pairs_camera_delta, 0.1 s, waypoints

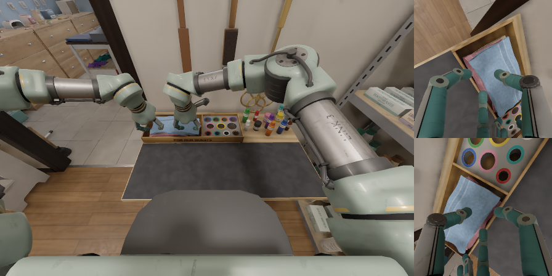R -83 -63 629, 0 35 94, -5 94 -35, 47, tips 0 -32 147, 27 16 147, -27 16 147. L -244 -61 629, -1 34 94, -10 -94 34, 47, tips 0 32 147, 27 -16 147, -27 -16 147. Base. Head 0 49. Camera 540, 0 -66 -75

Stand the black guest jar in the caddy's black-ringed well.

R: position x=+5 y=-10 z=-1 rotation rx=-2.3 ry=-0.8 rz=-0.8 thumb thumb_x=+0 thumb_y=+0 thumb_z=+0 index index_x=-1 index_y=-1 index_z=+0 middle middle_x=+1 middle_y=-1 middle_z=+0 | L: position x=-7 y=-10 z=-3 rotation rx=-2.8 ry=+0.5 rz=+1.3 grip=-1 thumb thumb_x=+0 thumb_y=+0 thumb_z=+0 index index_x=+0 index_y=+0 index_z=+0 middle middle_x=+1 middle_y=+1 middle_z=+0 | base forward=+0 left=+1 turn_left=+0.0
